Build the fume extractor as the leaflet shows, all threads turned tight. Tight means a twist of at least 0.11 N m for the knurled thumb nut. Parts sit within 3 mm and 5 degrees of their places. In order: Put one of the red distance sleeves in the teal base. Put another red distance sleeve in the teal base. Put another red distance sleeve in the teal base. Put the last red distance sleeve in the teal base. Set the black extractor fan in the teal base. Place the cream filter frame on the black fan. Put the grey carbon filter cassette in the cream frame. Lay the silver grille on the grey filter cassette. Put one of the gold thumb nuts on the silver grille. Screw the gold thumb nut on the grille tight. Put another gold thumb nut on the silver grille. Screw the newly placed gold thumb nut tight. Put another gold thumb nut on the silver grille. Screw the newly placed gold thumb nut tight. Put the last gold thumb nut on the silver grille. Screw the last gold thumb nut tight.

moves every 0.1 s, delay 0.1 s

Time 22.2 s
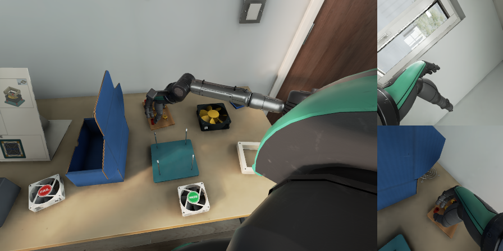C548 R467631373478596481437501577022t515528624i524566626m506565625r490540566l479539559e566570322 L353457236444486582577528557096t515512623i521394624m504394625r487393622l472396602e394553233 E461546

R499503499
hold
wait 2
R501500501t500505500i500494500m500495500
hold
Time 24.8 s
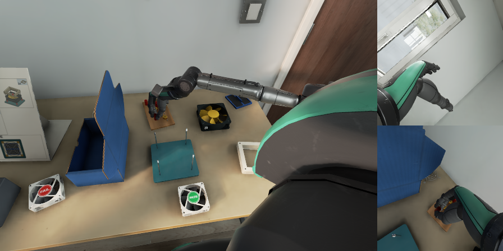C548 R473622369481597482430499572005t515535624i524555626m507556625r490541557l479541552e574564322 L353457236444486582577528557096t515512623i521394624m504394625r487393622l472396602e394553233 E461546

R537479471503483498500t502509497r500501499
R536478471503483499500
R536478472503483499500
R533481475503485498500
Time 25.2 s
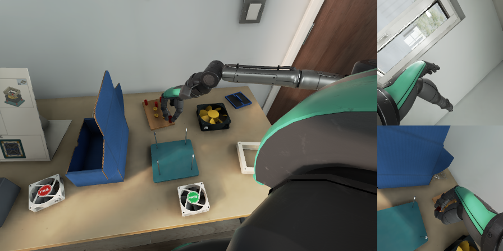C548 R488613358487598484415498553005t515536624i524555626m507556625r490542556l478542551e589546318 L353456236444485582577528557096t515512623i521394624m504394625r487393622l472396602e394553233 E461546

R528485479502487498500
R518495486501491499500
R510505493
R504507498500498500500
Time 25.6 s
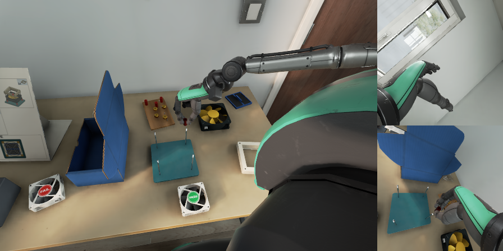C548 R499607349492599486407497537005t516536624i524555626m507556625r490542556l478542551e595528313 L353456236444485582577528557096t515512623i521394624m504394625r487393622l472396602e394553233 E461546

hold
hold
hold
hold
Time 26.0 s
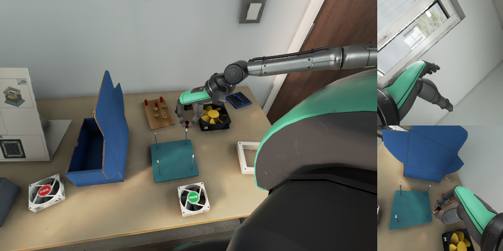C548 R501609348492599486407497536005t516536624i524555626m507556625r490542556l478542551e595528312 L353456236444486582577528557096t515512623i521394624m504394625r487393622l472396602e394553233 E461546

R498501500
R497503501
R498503501
R500502501
